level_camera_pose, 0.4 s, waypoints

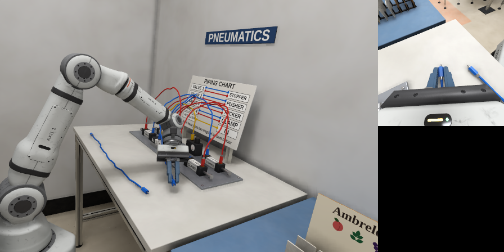R -10 375 756, 14 70 -70, -98 1 -19, 13. Base. Camera 1240, 3 24 97, 99 -11 0
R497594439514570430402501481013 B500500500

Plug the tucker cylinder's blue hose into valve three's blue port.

R495570451512592464401515504000
